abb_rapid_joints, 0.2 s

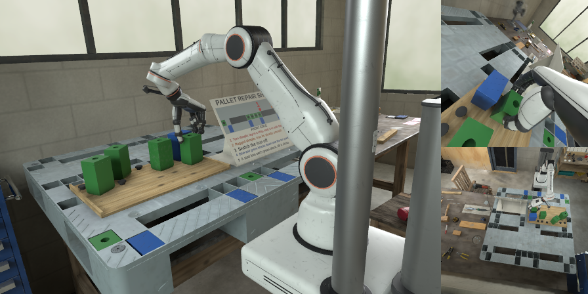R joints -3 35 69 -64 89 67, 747 -87 1105, 0 0 -100, 18 -98 0, 71, tips 21 20 177, 34 111 178, 9 112 178, -14 57 94, -30 55 84. Torso joints 573. Base. Camera -249 589 1396, 73 -62 -28, -66 -75 -6
MoveAbsJ [-3.5,34.8,69.5,-64.1,88.5,67.2], vmax, fine, tool0;
g_MoveTo 70.5;
Set_thumb [21.1,19.7,176.8];
Set_index [33.6,111.5,178.0];
Set_middle [9.0,111.5,177.6];
Set_ring [-13.8,57.4,93.8];
Set_little [-30.3,55.0,84.5];
Set_torso [572.7];
Set_base [0.0,0.0,0.0];

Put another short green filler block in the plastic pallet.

MoveAbsJ [-3.5,34.8,69.5,-64.2,88.5,67.2], vmax, fine, tool0;
g_MoveTo 67.1;
Set_thumb [22.1,22.7,176.8];
Set_index [33.6,110.3,178.0];
Set_middle [8.9,111.5,176.6];
Set_ring [-13.8,57.4,92.8];
Set_little [-30.3,56.0,83.5];
Set_base [0.0,0.2,0.0];
